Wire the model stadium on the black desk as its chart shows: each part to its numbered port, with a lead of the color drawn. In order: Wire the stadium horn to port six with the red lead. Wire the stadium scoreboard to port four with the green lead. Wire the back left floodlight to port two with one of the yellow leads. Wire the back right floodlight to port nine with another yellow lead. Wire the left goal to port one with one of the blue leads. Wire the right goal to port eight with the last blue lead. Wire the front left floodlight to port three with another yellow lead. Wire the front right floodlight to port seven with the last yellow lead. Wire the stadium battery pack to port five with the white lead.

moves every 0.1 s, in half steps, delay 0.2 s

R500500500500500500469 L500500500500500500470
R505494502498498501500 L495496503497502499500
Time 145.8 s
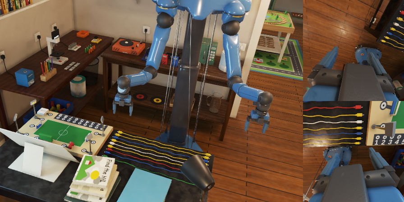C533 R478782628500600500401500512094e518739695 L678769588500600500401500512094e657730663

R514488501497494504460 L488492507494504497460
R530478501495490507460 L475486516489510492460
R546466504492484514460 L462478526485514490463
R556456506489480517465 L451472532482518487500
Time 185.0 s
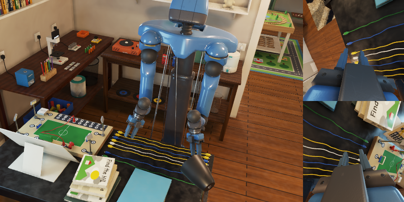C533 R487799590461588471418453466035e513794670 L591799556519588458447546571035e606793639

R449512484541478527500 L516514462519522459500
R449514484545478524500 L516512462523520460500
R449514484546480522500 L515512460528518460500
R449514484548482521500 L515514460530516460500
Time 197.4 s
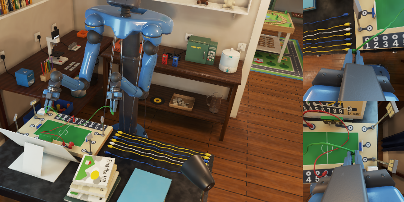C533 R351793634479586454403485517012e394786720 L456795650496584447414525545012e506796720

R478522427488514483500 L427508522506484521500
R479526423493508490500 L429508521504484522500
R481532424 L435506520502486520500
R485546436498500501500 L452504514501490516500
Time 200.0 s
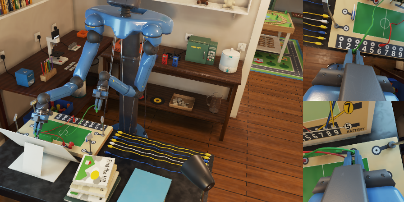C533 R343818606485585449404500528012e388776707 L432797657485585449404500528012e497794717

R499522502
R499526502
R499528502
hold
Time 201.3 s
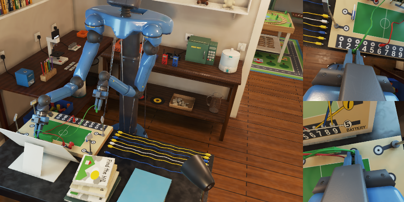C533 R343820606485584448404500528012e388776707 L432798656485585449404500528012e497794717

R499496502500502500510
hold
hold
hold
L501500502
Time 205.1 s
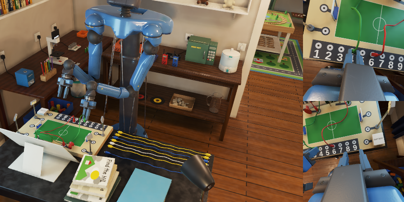C533 R367791677484584449404500530035e410797753 L412814648485585449404500528012e487791713

L499514498
L500514500
L500516500
L500518500
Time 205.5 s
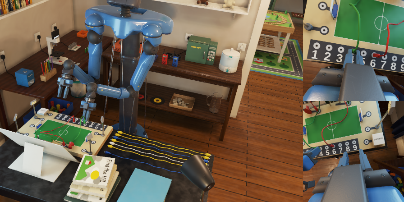C533 R367791677484584449404500530035e410797753 L412817647485585449404500528012e488791713

L498522501
L498524501
L498526501
L498524501
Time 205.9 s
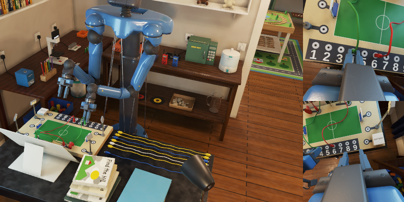C533 R368790677484584449404500529035e410797753 L412819648485584448404500528012e489791713

hold
hold
L498512501
L498506501
L498502501
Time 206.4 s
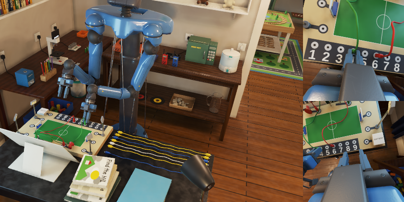C533 R368791677484584449404500529035e410797753 L412820647485584448404500528012e489792714

L498496501
hold
hold
L498496501501500502510
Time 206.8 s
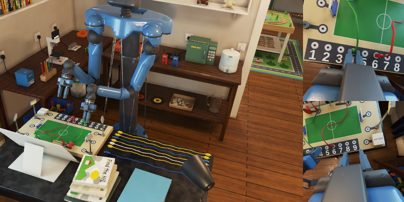C533 R367791677484585449404500530035e410797753 L412819647486585450404501528012e489791713

hold
hold
hold
hold
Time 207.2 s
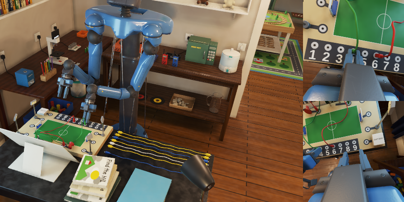C533 R367791677484584449404500530035e410797753 L412819647486585450404500528014e489791713

hold
L501500502
L501492504
L502484508
L505470515
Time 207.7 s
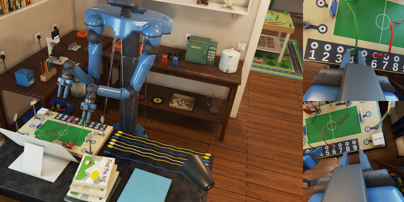C533 R367791677484584449404500530035e410797753 L412819648485585450404500528022e489791713

L509456522500500500507
L514448525
L520446525499500498513
L530442522498500501500
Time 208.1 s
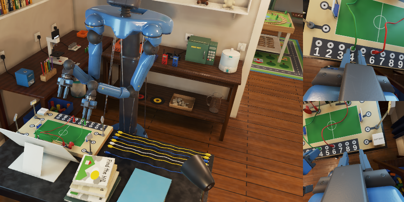C533 R367791677484584449404500529035e410797753 L414811651485585450404500528022e489791714

L539440519499502502500
L543442516498502501500
L542448514498502501500
L533462511498502501500
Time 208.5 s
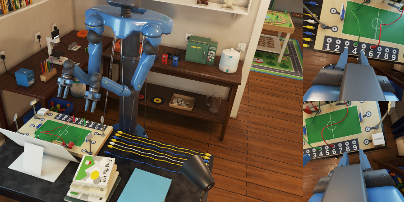C533 R367791677484584449404500529035e410797753 L421798656483584449404499529035e491792715

L521474506498500501500
L511486503
L502496501500500500500
hold
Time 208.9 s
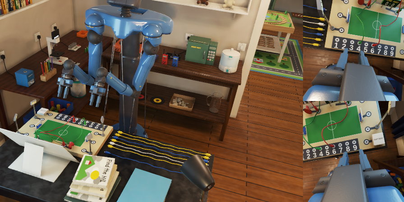C533 R367791677484584449404500529035e410797753 L427790658482583448405499530035e492793716

hold
B500501500
B500504500
B499510500
B498518501
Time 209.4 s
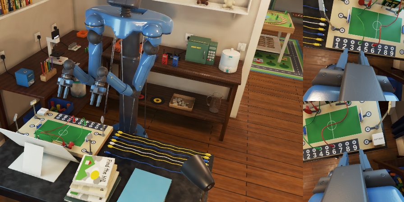C533 R368791677484584449404500529035e410797753 L427790658482584448405499530035e493793716

B497525501
B496532500
B495538500
B494544501
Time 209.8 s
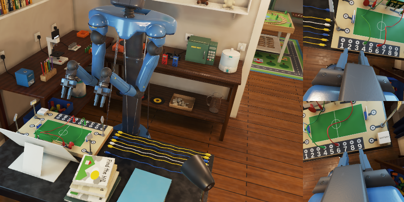C533 R378791674485585449404500529035e421797751 L438790656483584448405499530035e503793714

B494548501
B494552501
B494556501
B493559502
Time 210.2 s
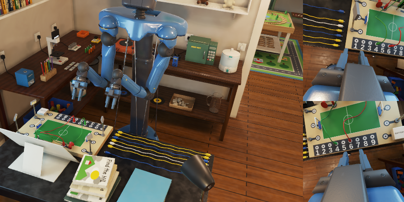C533 R399791671485584449404500529035e441797748 L459790653483583448405499530035e524793711

B492561502
B492561501
B493561501
L500500500 B493560501
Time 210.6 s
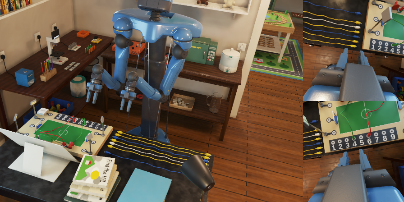C533 R426791666485584449404500529035e468797743 L486790648483584448404499529035e551793706

B493559501
B493556501
B494552501
B494548501
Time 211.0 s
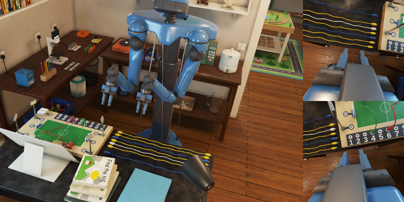C533 R452791661485584449404500528035e494797738 L512790644483584448404498529035e577793702

B495543501
B496537501
B496531501
B497524501
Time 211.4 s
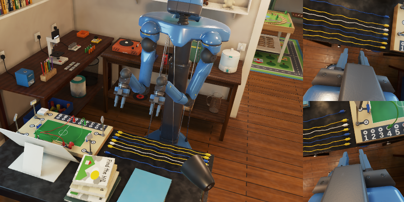C533 R472790658485584449404500528035e513797735 L532790640483583448404498529035e596793699

B498517500
B499509500
hold
hold
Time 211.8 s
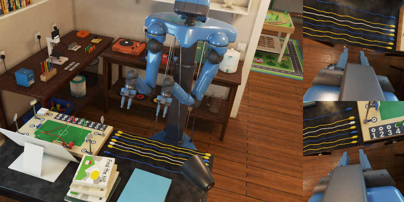C533 R480790656485584449404500528035e521797734 L540790639483583448404498529035e604793698

hold
hold
hold
hold
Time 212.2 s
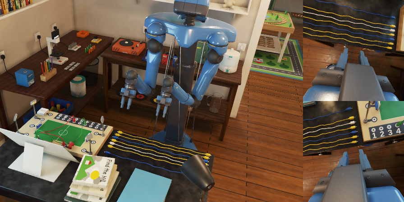C533 R479791656485584449404500528035e521797734 L539790639483584448404499529035e604793698

hold
hold
R498502499503496503500 L511502495501506496500
R496506495509490510500 L527506486501512489500
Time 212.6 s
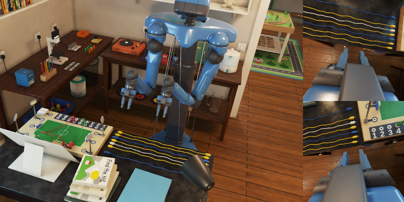C533 R480791656485584449404500528035e521797734 L540790639483584448404499529035e604793698

R497510488516482518500 L549510474501522483500
R493516483521476523500 L567514464502530477500
R491518482525472528500 L576516460498534471500
R491518482526470532500 L578516459496536466500
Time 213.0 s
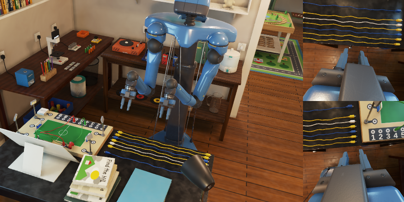C533 R478793654481588456402486515035e519796730 L549793634486586451410510543035e608794697

R491518482528470532500 L578516461495534462500
R489518482527472530500 L575514462495532460500
R489516484529474527500 L573514463496530457500
R491516484530474525500 L569514464498528455500
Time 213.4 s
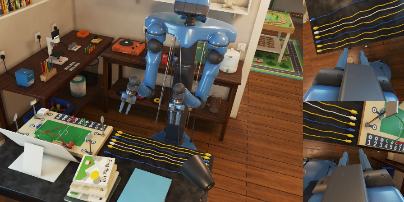C533 R476797650468589468408463488035e519796725 L566796625496587451431533564035e614795697

R491516484532474524500 L565514465500526454500
R492516486532474524500 L563512465503524453500
R492514486533476522500 L562510468506522455500
R491516484535476521500 L558512469508520454500
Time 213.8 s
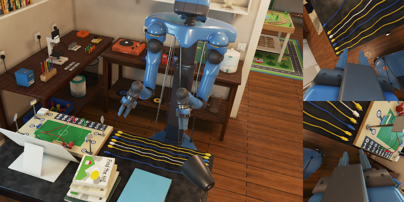C533 R474801646456588482421453460035e519795720 L581799617516585450460552576035e615795695

R491516484537478521500 L556512470512518453500
R492516486539478520500 L556510472514518454500
R491514484538478518500 L556510472518516455500
R493516483540480516500 L556512470521514457500
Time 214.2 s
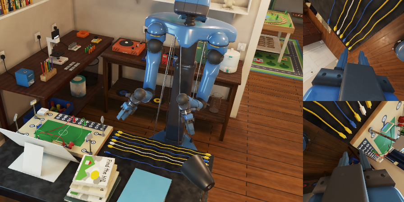C533 R472805643444583498438457434035e519793713 L594802610537580454491553584035e615794692

R494516485540482516500 L556512470523512458500
R497514488538482516500 L556510472526510459500
R506514490538480516500 L556510472528508461500
R512514492536478517500 L558512469530508460500
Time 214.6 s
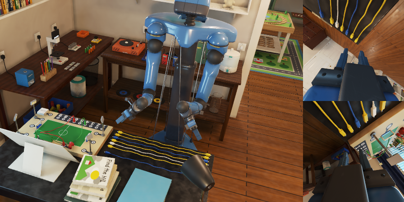C533 R471808640434574513453474416035e520791707 L606805604558572463514536592035e613793687

R517516495532476518500 L556514472528510461500
R518518497530476518500 L549516474525512464500
R520520498525478516500 L523526485519514472500
R520522496518482512500 L497536497511514480500
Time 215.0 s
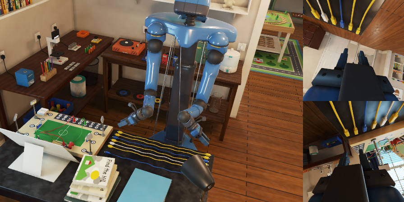C533 R474812638422559518472492404035e523791706 L618808597576559473528508596035e612791681

R514522498510490506500 L483538505505508488500
R508522500505496503500 L479534508501504496500
R504518499 L487524506
R502512499 L497516503
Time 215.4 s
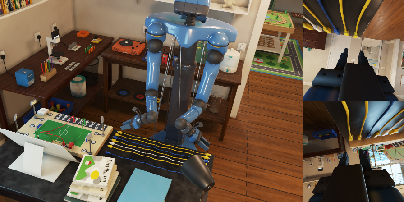C533 R477817638417553517481500402035e525791708 L616816597580553471534500594035e611791682

L500508500
hold
hold
hold
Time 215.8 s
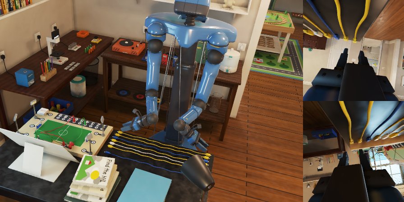C533 R477818638417553516481500402035e525791708 L616818598579553471535500594035e611791683

hold
R496504501500502500497 L504504499500498500496
R492510502500506500490 L508510498500496500490
R488516503500508500500 L513516494500494500500
R487520504500510500487 L515520494500492500487
R486522502500508500500 L513522494500494500500
